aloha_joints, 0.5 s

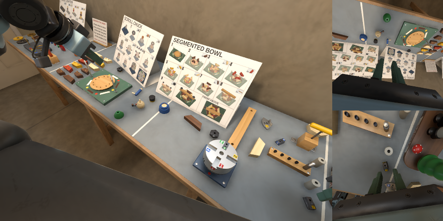R joints 107 77 -110 120 82 -75 -147, 360 -389 78, 0 0 -100, 18 -98 0, 30. L joints 148 77 -117 121 83 -73 24, 467 380 318, 57 -1 -82, 30 94 19, 21. Torso joints 492. Base. Head 19 48. Camera 121 25 554, 64 21 -74, 32 -95 0
[2.575, 1.339, -2.049, 2.116, 1.443, -1.267, 0.424, 0.19, 1.859, 1.352, -1.916, 2.098, 1.425, -1.313, -2.560, 0.27, 0.492, 0.000, 0.000, 0.000, 0.323, 0.837]

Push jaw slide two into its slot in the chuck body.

[2.570, 1.340, -2.051, 2.118, 1.436, -1.264, 0.427, 0.19, 1.820, 1.312, -1.927, 2.067, 1.401, -1.272, -2.543, 0.27, 0.492, 0.000, 0.000, 0.000, 0.321, 0.837]
